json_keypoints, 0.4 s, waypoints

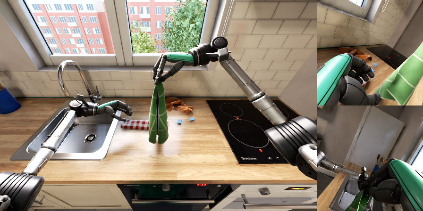R 469 1 534, -23 57 -79, 8 82 57, 0, tips 16 46 125, 28 50 126, 4 49 127, -13 47 122, -27 49 110. L 510 156 325, -39 -82 -41, -86 49 -16, 33, tips 15 -23 125, 21 -71 125, 4 -71 125, -12 -71 122, -27 -73 109. Base. Head 0 39. Camera 88 0 734, 77 0 -63, 0 -100 0
{"right": {"points": [497.3, -67.3, 627.9, 468.6, -6.9, 527.8, 470.2, 9.5, 539.2], "thumb": [15.8, 46.4, 124.5], "index": [27.9, 49.9, 125.6], "middle": [3.6, 48.5, 126.7], "ring": [-12.9, 47.1, 121.9], "little": [-27.1, 49.2, 109.6]}, "left": {"points": [557.0, 254.5, 374.7, 487.0, 168.8, 321.1, 532.9, 142.7, 329.4], "thumb": [15.0, -22.7, 124.8], "index": [20.8, -71.0, 125.4], "middle": [3.6, -71.3, 125.3], "ring": [-12.4, -71.2, 122.0], "little": [-27.5, -73.4, 109.3]}, "base": [0.0, 0.0, 0.000], "head": [0.001, 0.680]}

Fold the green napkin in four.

{"right": {"points": [507.7, -58.4, 628.6, 466.7, -6.8, 527.8, 464.1, 9.5, 539.2], "thumb": [18.0, 70.0, 114.5], "index": [19.8, 36.0, 120.1], "middle": [4.7, 39.9, 122.0], "little": [-27.0, 49.1, 109.6]}, "left": {"points": [567.9, 246.3, 372.1, 493.2, 164.0, 319.2, 538.6, 135.5, 327.3], "thumb": [14.9, -22.8, 124.8], "index": [21.1, -71.1, 125.3], "middle": [3.7, -72.0, 125.2], "ring": [-12.4, -70.7, 121.8], "little": [-27.9, -73.5, 108.8]}, "base": [-0.1, 0.0, 0.000], "head": [0.003, 0.681]}
